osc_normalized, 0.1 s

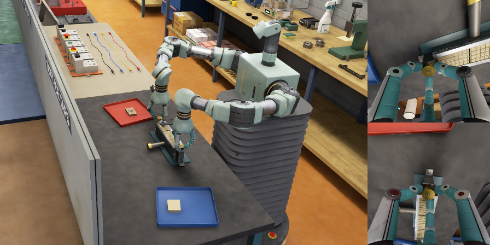R 504 -124 90, 0 -1 -100, -94 33 0, 27, tips 0 -23 146, 17 12 146, -17 14 146. L 490 138 91, 0 0 -100, 26 -96 0, 27, tips 0 22 146, 18 -12 146, -18 -9 146. Base. Camera 1084 1528 1109, -34 -79 -51, -93 35 7

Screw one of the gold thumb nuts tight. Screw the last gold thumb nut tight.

[0.000, 0.000, 0.000, 0.000, 0.000, 0.000, 0.44, 0.000, -0.023, 0.000, 0.030, 0.014, 0.005, -0.050, 0.021, 0.000, 0.000, 0.000, 0.000, 0.000, 0.000, 0.000, 0.44, 0.000, 0.030, 0.000, 0.036, -0.014, 0.000, -0.034, -0.023, 0.000, 0.000, 0.000, 0.000]
